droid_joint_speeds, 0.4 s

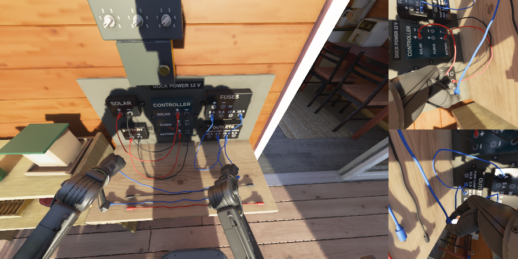R joints -14 0 -24 127 -48 -77 -10, 395 -187 94, 13 -68 -72, 98 19 0, 2, tips 12 28 105, 15 48 107, 5 37 53, -8 36 47, -18 35 43. L joints -13 40 -4 140 9 -68 -21, 430 286 165, 45 53 -72, -76 65 0, 2, tips 13 -29 104, 13 -48 106, 6 -38 52, -8 -35 47, -18 -35 42. Torso joints 687. Base. Camera 132 -3 654, 70 -4 -71, -6 -100 0

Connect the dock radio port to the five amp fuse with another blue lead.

[-0.03, 0.49, 0.47, 0.24, 1.04, 0.24, -0.47, 1.00, 0.002, 0.023, -0.013, 0.005, -0.021, -0.015, 0.000, 0.000, 0.000, 0.000, 0.000, 0.000, 0.000, 0.000, 0.000, 0.94, 0.08, -0.54, -0.13, 0.67, -0.14, -0.27, 1.00, 0.000, 0.000, 0.000, 0.000, 0.000, 0.000, 0.000, 0.000, 0.000, 0.000, 0.000, 0.000, 0.000, 0.000, 0.000, -0.001, 0.000, 0.000, 0.000]
